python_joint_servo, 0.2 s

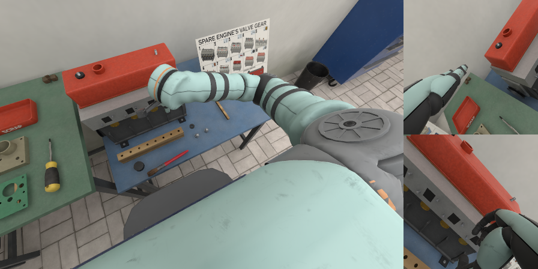R joints 51 34 -51 127 76 -136 127, 416 -69 974, 1 1 -100, 100 -3 1, 24, tips 13 14 90, 14 64 92, 5 37 62. L joints 33 82 -5 122 107 -96 60, 438 326 1122, -1 0 -100, -98 21 1, 25, tips 46 -87 63, 22 -120 81, 4 -129 86. Torso joints 291. Base. Head -27 60. Camera 90 -29 1397, 37 -22 -90, -45 -89 4
right.servo_j([0.897, 0.588, -0.896, 2.214, 1.329, -2.376, 2.222])
right.gripper.move(0.024)
right.move_thumb(0.013, 0.014, 0.090)
right.move_index(0.014, 0.064, 0.092)
right.move_middle(0.005, 0.037, 0.062)
left.servo_j([0.576, 1.433, -0.091, 2.135, 1.863, -1.673, 1.055])
left.gripper.move(0.025)
left.move_thumb(0.046, -0.087, 0.063)
left.move_index(0.022, -0.120, 0.081)
left.move_middle(0.004, -0.129, 0.086)
torso.move(0.291)
base.move(0.000, 0.000, 0.000)
head.move(-0.470, 1.056)

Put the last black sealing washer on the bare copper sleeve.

right.servo_j([0.785, 0.641, -0.939, 2.235, 1.227, -2.377, 2.320])
right.move_index(0.013, 0.064, 0.091)
left.servo_j([0.576, 1.433, -0.092, 2.134, 1.863, -1.673, 1.055])
left.gripper.move(0.024)
left.move_thumb(0.047, -0.087, 0.063)
head.move(-0.468, 1.054)
